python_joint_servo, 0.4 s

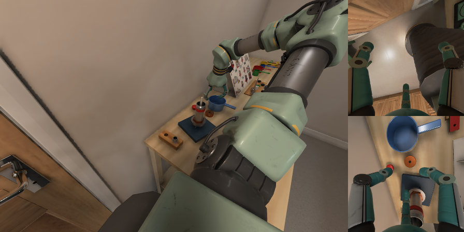R joints 28 126 -59 101 -91 60 21, 210 -713 168, 10 -26 -96, -61 75 -27, 66, tips 0 -41 147, 36 21 147, -35 21 147. L joints 159 18 -142 141 149 -48 171, 282 136 222, 0 0 -100, 0 -100 0, 142, tips 0 82 147, 71 -41 147, -71 -41 147. Torso joints 308. Base. Head -59 41. Camera 66 -74 551, 39 -64 -66, -85 -52 0
right.servo_j([0.483, 2.206, -1.035, 1.764, -1.589, 1.048, 0.361])
right.gripper.move(0.066)
right.move_thumb(0.000, -0.041, 0.147)
right.move_index(0.036, 0.021, 0.147)
right.move_middle(-0.035, 0.021, 0.147)
left.servo_j([2.779, 0.321, -2.485, 2.464, 2.604, -0.833, 2.976])
left.gripper.move(0.142)
left.move_thumb(0.000, 0.082, 0.147)
left.move_index(0.071, -0.041, 0.147)
left.move_middle(-0.071, -0.041, 0.147)
torso.move(0.308)
base.move(0.000, 0.000, 0.000)
head.move(-1.022, 0.715)

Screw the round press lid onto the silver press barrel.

right.servo_j([0.432, 1.922, -1.095, 1.381, -1.427, 1.206, -0.375])
right.gripper.move(0.067)
right.move_index(0.036, 0.020, 0.147)
right.move_middle(-0.035, 0.021, 0.146)
left.servo_j([2.781, 0.324, -2.488, 2.467, 2.602, -0.833, 2.976])
